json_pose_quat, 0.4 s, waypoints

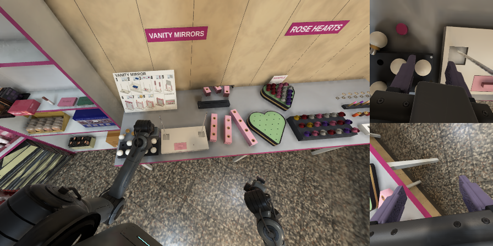R 410 -270 120, 43 -27 -86, -89 5 -46, 94. L 402 362 97, 20 9 -97, 46 -89 1, 56. Base. Head 29 61. Camera 217 32 835, 43 24 -87, 49 -87 0
{"right": {"position": [0.410, -0.270, 0.120], "rotation": [0.071, -0.641, 0.721, -0.253], "gripper": 0.094}, "left": {"position": [0.402, 0.362, 0.097], "rotation": [0.021, -0.965, -0.237, -0.110], "gripper": 0.056}, "base": [0.000, 0.000, 0.000], "head": [0.513, 1.061]}

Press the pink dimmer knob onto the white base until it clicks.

{"right": {"position": [0.410, -0.269, 0.120]}, "left": {"position": [0.413, 0.443, 0.065], "rotation": [0.003, -0.856, -0.516, -0.016]}}
